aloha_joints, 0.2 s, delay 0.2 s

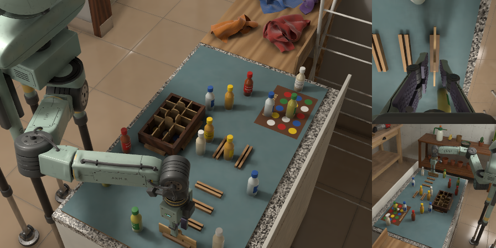R joints 67 110 -90 90 110 -90 23, 735 -192 83, 0 0 -100, 0 -100 0, 20. Torso joints 614. Base. Camera 1096 -781 1273, -33 58 -74, 87 49 0
[1.176, 1.916, -1.566, 1.566, 1.915, -1.574, 0.393, 0.17, 0.614, 0.000, 0.000, 0.000]

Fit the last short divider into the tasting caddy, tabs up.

[1.178, 1.905, -1.573, 1.574, 1.905, -1.563, 0.397, 0.00, 0.614, 0.000, 0.000, 0.000]
